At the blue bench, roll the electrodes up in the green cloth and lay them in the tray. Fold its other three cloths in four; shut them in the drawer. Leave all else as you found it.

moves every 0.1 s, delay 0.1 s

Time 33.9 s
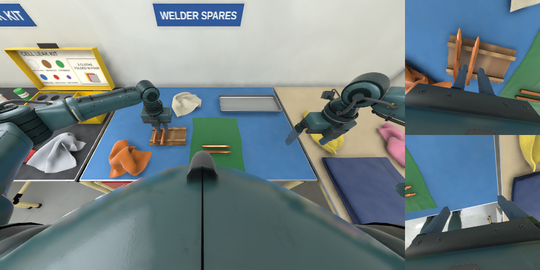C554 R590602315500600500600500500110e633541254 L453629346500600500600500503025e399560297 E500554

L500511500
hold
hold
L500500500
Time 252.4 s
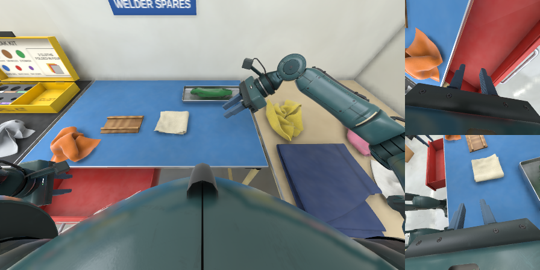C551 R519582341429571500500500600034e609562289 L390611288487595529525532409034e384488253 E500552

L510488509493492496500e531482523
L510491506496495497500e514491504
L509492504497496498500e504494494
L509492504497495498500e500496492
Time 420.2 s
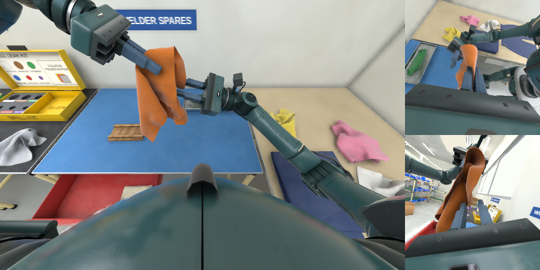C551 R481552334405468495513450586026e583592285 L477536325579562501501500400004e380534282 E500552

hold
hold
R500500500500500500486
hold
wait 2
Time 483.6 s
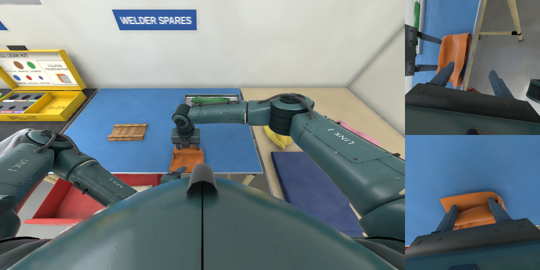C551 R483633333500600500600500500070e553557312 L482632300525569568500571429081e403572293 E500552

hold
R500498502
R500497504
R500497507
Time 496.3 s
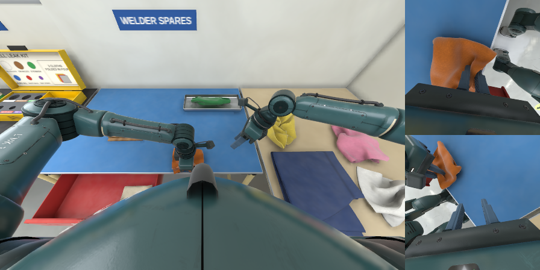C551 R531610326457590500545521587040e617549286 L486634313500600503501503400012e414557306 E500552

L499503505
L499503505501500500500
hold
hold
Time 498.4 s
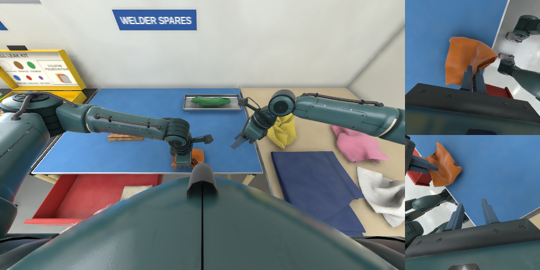C551 R531610326457590500545521587040e617549285 L485624315505599513501513401005e410552305 E500552

hold
L500491503e501491502
L500481506
L499472508498500501500
L496467509497500501500
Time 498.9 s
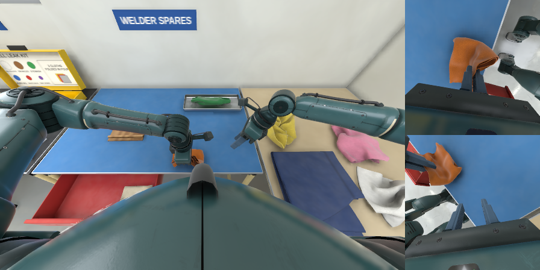C551 R531610326457590500545521587040e617549285 L485619317505599513501513401005e410547306 E500552

L491466506497500502500
L485468503496500502500
L475471501495500502500
L466476500495500502500
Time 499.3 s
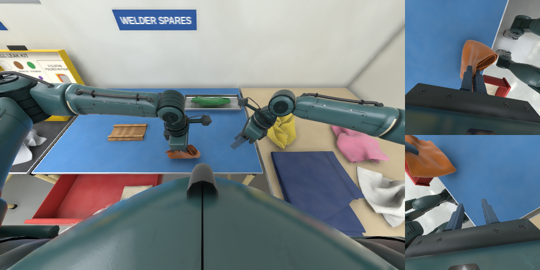C551 R531610326457590500545521587040e617549285 L482606319502600509501508400005e407541305 E500552

L463486499497500502500
L464494498498500502500
L463498496498500501500e471496478
L462499494e470496473
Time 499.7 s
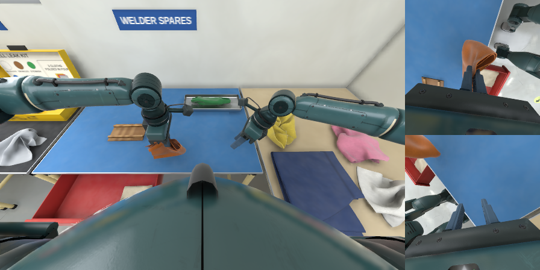C551 R531610326457590500545521587040e617549285 L467599319500600503500503400005e395538298 E500552

L461500492e470496469
L460500491499500500500e471499467
L460499490
L459499490499500501500
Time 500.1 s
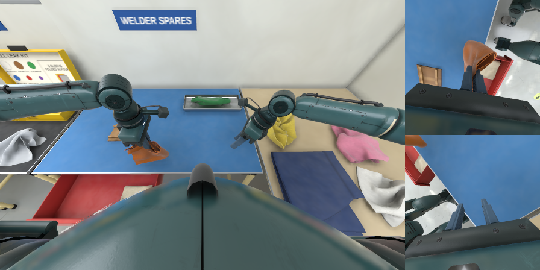C551 R531610326457590500545521587040e617549285 L450599315500600502500502400005e382536285 E500552

L460500489499500501500
L460500489
L461500489
L461500489
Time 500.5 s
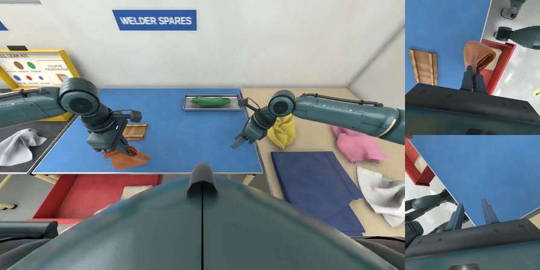C551 R531610326457590500545521587040e617549285 L431599310500600501500501400005e370537263 E500552

L462501488
L462502487
L461503486
L461503486
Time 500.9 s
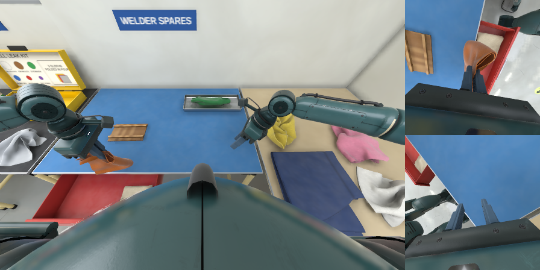C551 R531610326457590500545521587040e617549285 L414599304500600501500501400005e366537245 E500552

L462503486
L462504485
L464505485e502502468
Re500497501 L466506486e503503471
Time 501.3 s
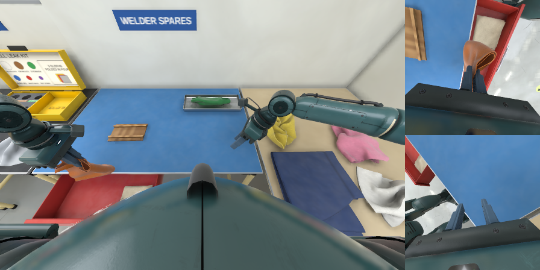C551 R531610326457590500545521587040e617549285 L398601298500600501500501400005e366537229 E500552

L467509486e505503474
L468512487501500500500
L470521486502500500500
L472528487503500501500
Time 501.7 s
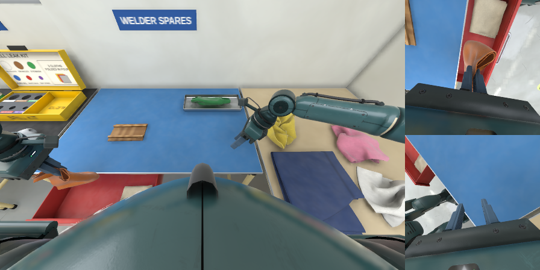C551 R531610326457590500545521587040e617548286 L386604293500600501500501400005e367538221 E500552

L479532490504500501500
L488533494505500500500
L494533497506499500500
L498529499506500500500e500503500
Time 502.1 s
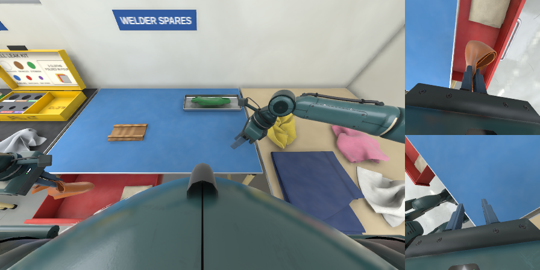C551 R531610326457590500545521587040e617548286 L377618288500600506500506400005e368537215 E500552

L499523500505500500500
L500516501
L500508501502500500500
hold
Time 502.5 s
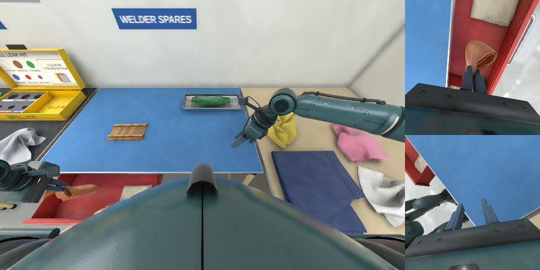C551 R531609326457590500545521587040e617548286 L376627288500599513501513401005e368536216 E500552

L500500500
hold
hold
hold
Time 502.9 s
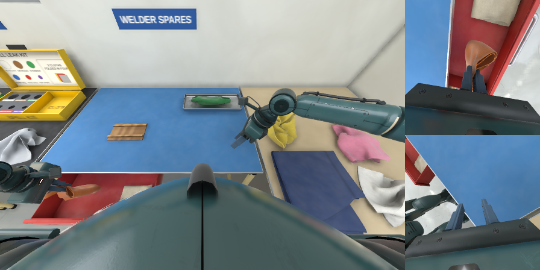C551 R531609326457590500545521587040e617548286 L376628288500599514500514401005e368536216 E500552

hold
hold
hold
hold
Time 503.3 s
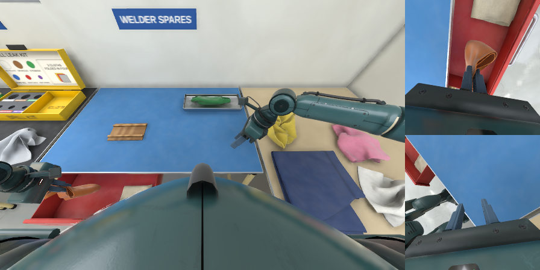C551 R531609326457590500545521587040e617548286 L376628288500599514500514401005e368536216 E500552

hold
L500502502502500500500
L500503504505500500500
L500505505509500500500
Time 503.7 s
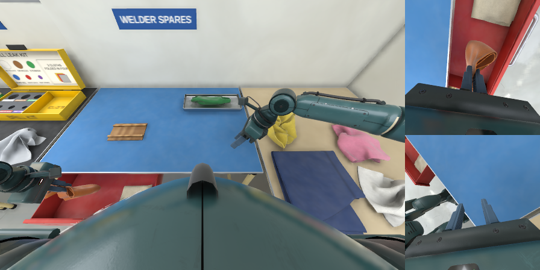C551 R531609326457590500545521587040e617548286 L376628289500599516500516401005e368536215 E500552

L500507506511500500500
L500509507512500500500
Re499500500 L500510508513500500500e502504493
L500509507513500500500
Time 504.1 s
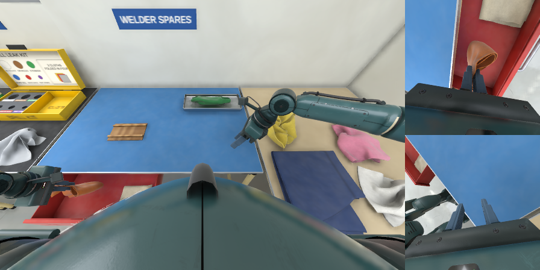C551 R531609326457590500545521587040e617548286 L376631291500596530500530404005e369536214 E500552

L500509507513499500500
L499511506512499500500e500502501
L499511507512500500500e500504501
L500511505512501500500e502511497
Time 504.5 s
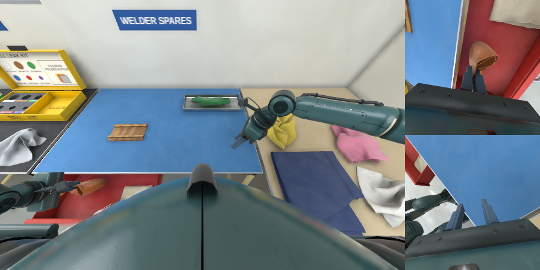C551 R531610326457590500545521587040e617549285 L376636294499588547501547412005e369539212 E500552

L500512503511500500500e505519490
L501514497505500500500e503514495
L501515492497500500500e498503507
L500515487492500500500e495494513
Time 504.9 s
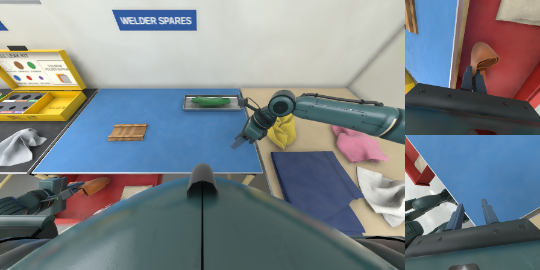C551 R531610326457590500545521587040e617549286 L376642295500581559501559419005e370545210 E500552

L499515486490500500500e494492517
L499514487489500500500e492488524
L500513489488500500500e492488529
L501513490488500500500e493491531
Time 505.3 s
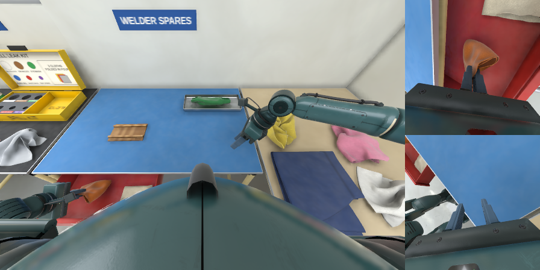C551 R531610326457590500545521587040e617549286 L376648290500588547501547412005e368541218 E500552

L500513492488500500500e494495529
L500514492487500500500e496499527
L501514491487500500500e497501523
L500513491488500501500
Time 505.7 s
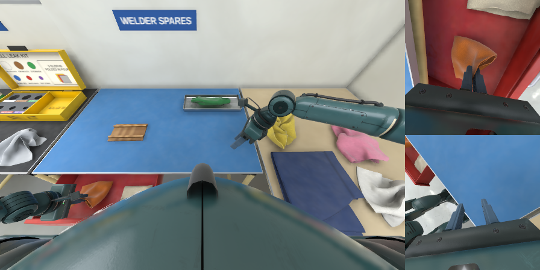C551 R531610326457590500545521587040e617549285 L376655286500596528501528404005e365539232 E500552

L500514492488500501500
L500514495489500500500
L501512495490500500500
L501509496493500500500e501506512
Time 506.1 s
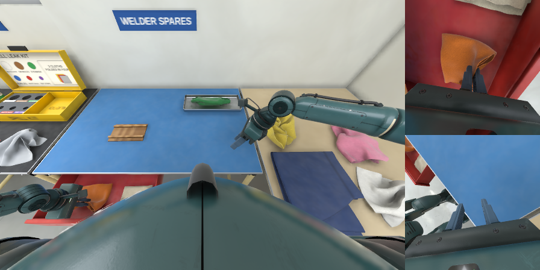C551 R531610326457590500545521587040e617549285 L376660283500599513501513401005e365541239 E500552

L500507498495500500500e502506508
Le501504503
L500501500499500500500
hold
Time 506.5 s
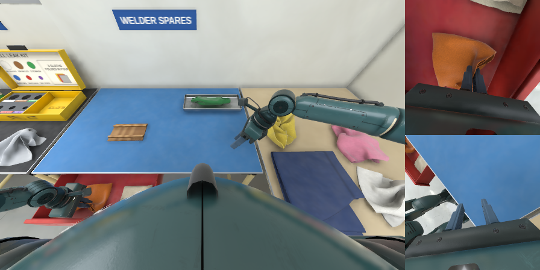C551 R531610326457590500545521587040e617549285 L376663282500600505501505400005e366543243 E500552

hold
hold
L500499497499500500509
L500498495498500500519
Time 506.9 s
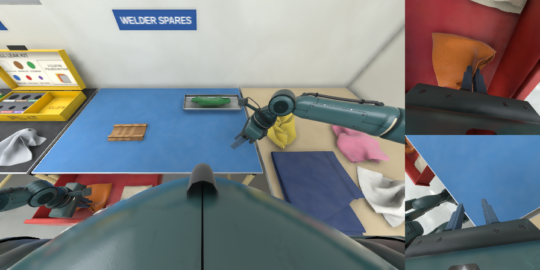C551 R531610326457590500545521587040e617549285 L376663282500600505501505400005e366543243 E500552

L499498494498500500500
L499499494497500500516
L500499494497500500500
L500499495498500500500
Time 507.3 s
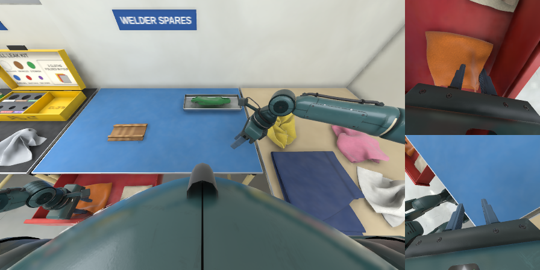C551 R531610326457590500545521587040e617549285 L376662279500600501501501400034e366542242 E500552

hold
hold
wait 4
L500498497
L500496495
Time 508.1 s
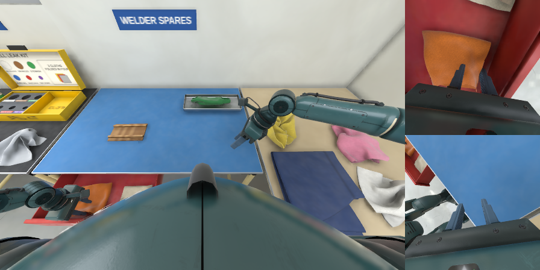C551 R531610326457590500545521587040e617549285 L376662278500600500501500400034e366542241 E500552

L500492496
L500487499
L500480500500500499500
L501475499500500498500
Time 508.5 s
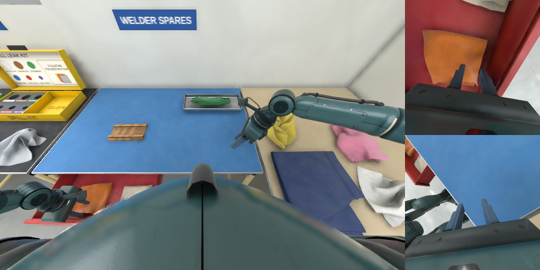C551 R531610326457590500545521587040e617549285 L376658277500600500501500400034e365540237 E500552

L502473500500500496500
L504473502500500494500
L505473503500500493500
L506473504500500493500
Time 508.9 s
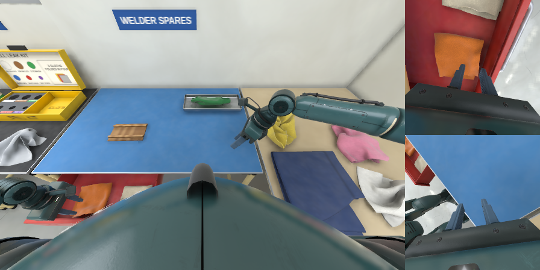C551 R531610326457590500545521587040e617549285 L377647277505600500501500400034e366536228 E500552

L506476505500500494500
L506480505499500495500
L504485505499500496500
L503489504500500497500
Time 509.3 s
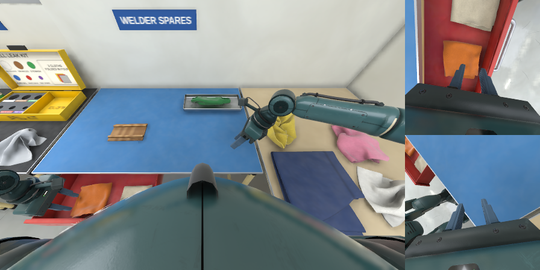C551 R531610326457590500545521587040e617549285 L380636279514599500501500400034e367534222 E500552

L502494502500500498500
hold
hold
hold
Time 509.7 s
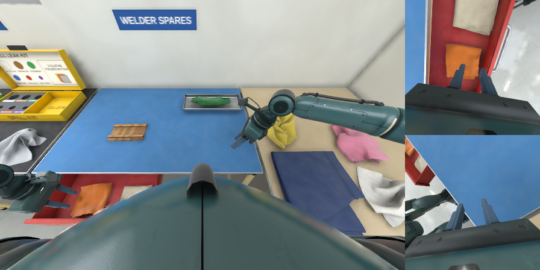C551 R531610326457590500545521587040e617549285 L381633280517598500501500400034e367534221 E500552

hold
hold
L500501499
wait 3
E493498
E473492
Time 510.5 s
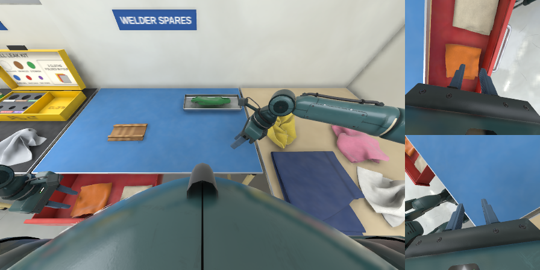C551 R530610327457590500545521587040e617549286 L380634279517599500501500400034e367534220 E500551

E442482
E408472
E379463
E360458
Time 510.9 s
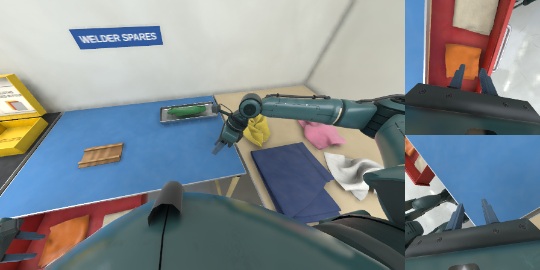C547 R506611330459590489521521595040e599550312 L372635247517599504526500403034e374535186 E485547

E353455
E358457
E375462
E403471
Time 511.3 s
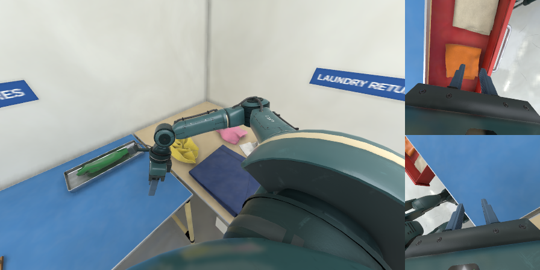C535 R442615310474590466457521588040e526554355 L391639161510599514581500441034e430539115 E446535

E439481
hold
hold
hold
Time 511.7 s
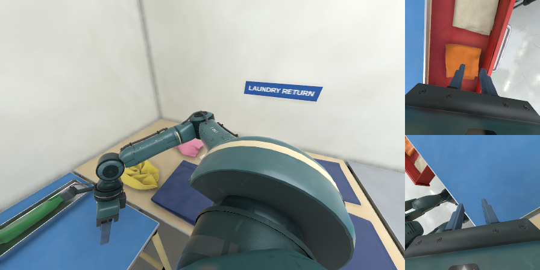C531 R427617296482590461440521577040e500556357 L407641139507599516591500459034e455541102 E435532

hold
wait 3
E508500
E526500
E552500
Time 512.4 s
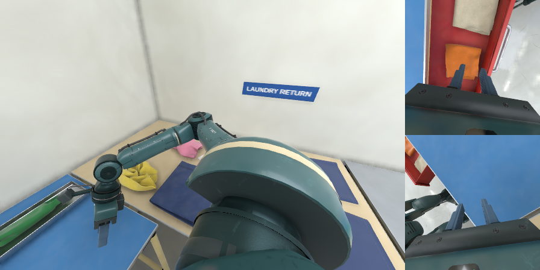C531 R427617296482590461440521577040e501556357 L406641140507599516591500458034e454541103 E435531

E580500
E606500
E630500
E649500
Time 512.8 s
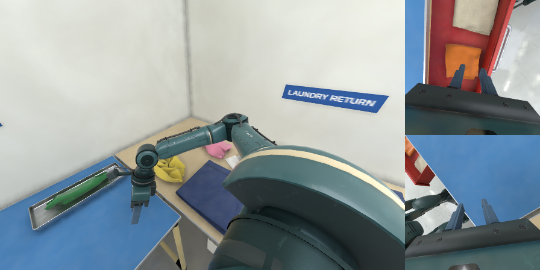C531 R455617317470590470470521593040e544556349 L382641177512599512571500430034e414541126 E455531

E664500
E672500
E676500
E674500
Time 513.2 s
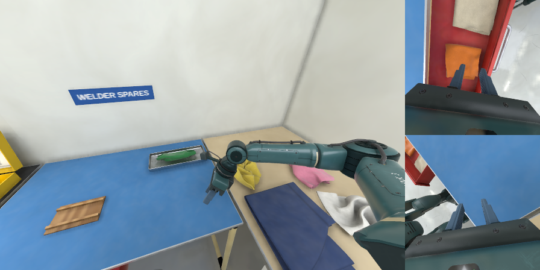C531 R522617325457590497537521590040e612556292 L377641265517599501510500400034e368541205 E495531

E666500
E653500
E634500
E611500
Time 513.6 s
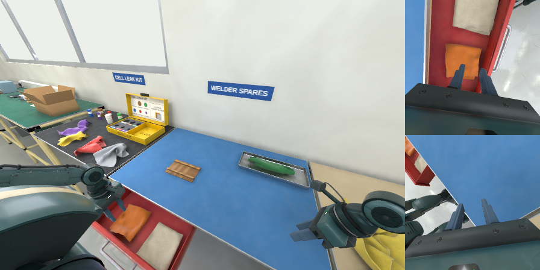C531 R575617293464590522583521551040e628556214 L423641331515599491449500414034e380541288 E531531

E585500
E555500
hold
hold
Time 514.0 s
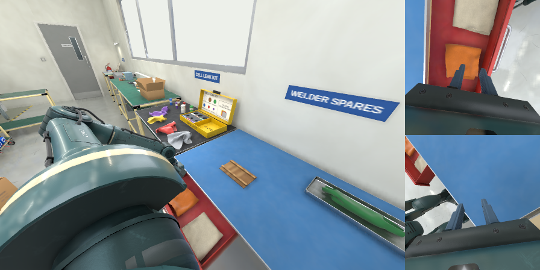C531 R596617256476590536597521511040e610556162 L473641354510599486418500443034e416541332 E556531

hold
hold
hold
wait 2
L504492501501498500500
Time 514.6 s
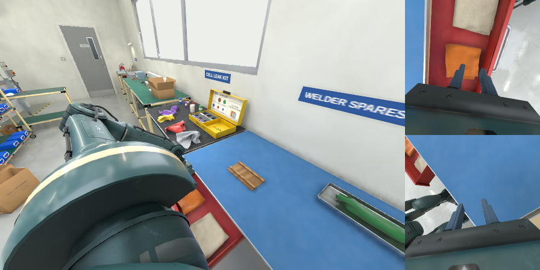C531 R596617253477590536597521509040e609556159 L476641355509599485416500445034e419541334 E557531

L510482502502496500504
L517473502503493500500
L522468501503491501500
L525468499503490501500
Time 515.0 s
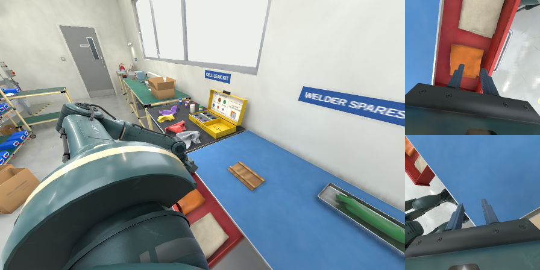C531 R597617253477590536597521509040e609556159 L481632355510599489421502439038e418540333 E557531

L526472497504490501500
L528476495503489501500
L529479493502487500503
L530481491501486500500
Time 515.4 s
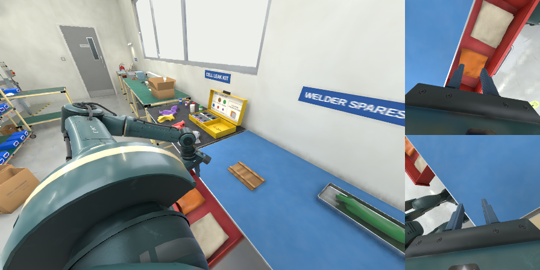C531 R597617253477590536597521509040e609556159 L493620354510599496431504427038e421541336 E557531

L532482488501486501500
L534484485501487501500
L536485483501487500500
L537486481501486500500
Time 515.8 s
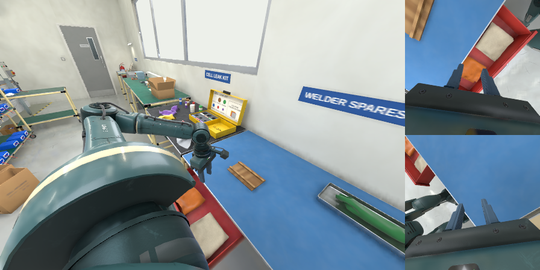C531 R596617253477590536597521509040e609556159 L505614349509600499445504416041e427543341 E557531

L537489480501486501500
L535493480501488501500
L531495481501489500500e537504516
L524497485501492500500e531502511
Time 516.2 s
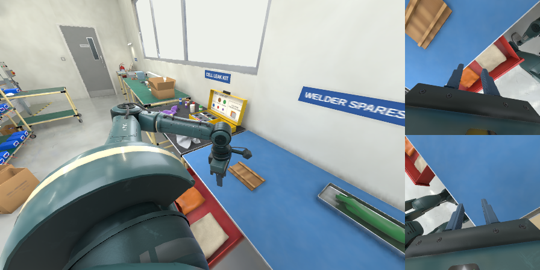C531 R596617253477590536597521509040e608556159 L520609341508600503462506408041e442546350 E557531

L517499489501494500500e522500508
L509501494e511500504
Le503500501
hold
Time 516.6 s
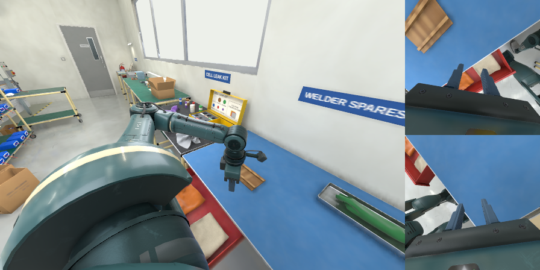C531 R596617253477590536597521509040e608556159 L528608336507600505471507404041e452547354 E557531

hold
E498501
E482507
E453517
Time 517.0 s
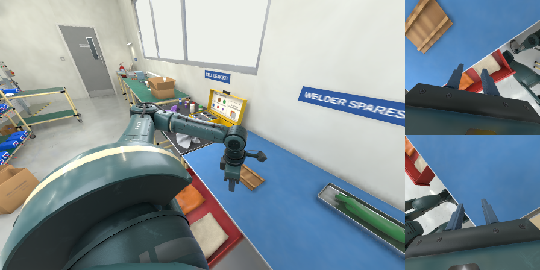C531 R596617255477590536597521511040e610556161 L526608337507600505473507404041e450547353 E556532

E419529
E393538
E382542
E391539
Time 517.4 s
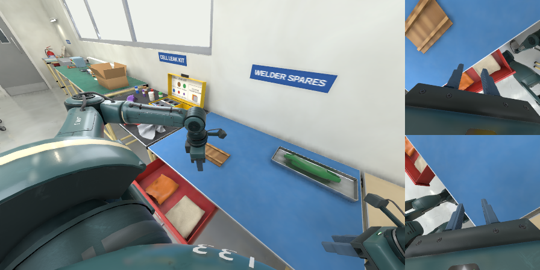C538 R582614285466590526589521541040e625553200 L490606340505600507505507400041e413544331 E538539

E416530
hold
hold
hold
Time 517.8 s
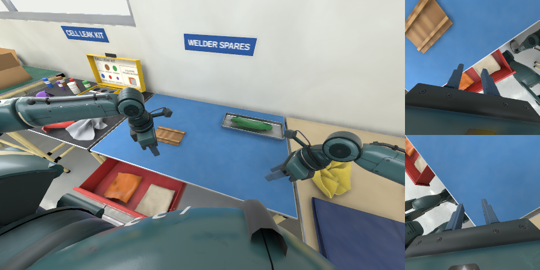C545 R559612311459590514570521569040e628551245 L453603332503600508538507408041e383542297 E518546

hold
hold
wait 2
B498500500
B489502500
